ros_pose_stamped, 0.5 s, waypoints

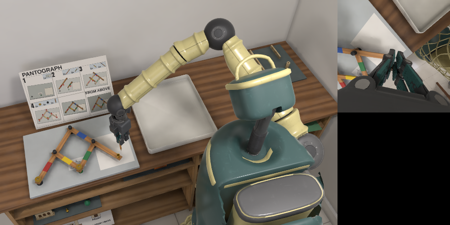R 451 387 154, 0 0 -100, -83 -56 0, 6. Base. Camera -501 444 1497, 60 -17 -78, -26 -97 1
pose: {position: {x: 0.4505, y: 0.3870, z: 0.1537}, orientation: {x: -0.885, y: 0.467, z: 0.000, w: 0.001}}
gripper: {position: 0.0060}
base: {forward: 0.0000, left: 0.0000, turn_left: 0.000}

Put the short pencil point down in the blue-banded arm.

pose: {position: {x: 0.4402, y: 0.4026, z: 0.1343}, orientation: {x: -0.886, y: 0.464, z: -0.001, w: 0.001}}
gripper: {position: 0.0000}
base: {forward: 0.0000, left: 0.0000, turn_left: -0.001}
